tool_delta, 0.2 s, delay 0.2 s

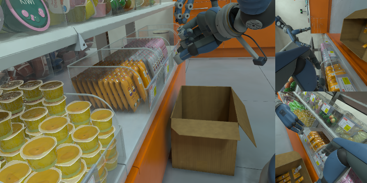R 287 101 1092, 0 100 0, -95 0 -31, 154, tips 26 -17 196, 37 167 198, 7 168 200, -22 168 194. L 122 190 774, -78 51 36, -32 17 -93, 25, tips 29 -40 176, 30 -111 178, 11 -70 120, -18 -64 106. Camera 395, -4 38 92, 100 9 0

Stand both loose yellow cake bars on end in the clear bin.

R500500499500500500500t500500500i500500500m500500500r500500500 L500500488500500500500t500500500i499501500m500500500r500500501
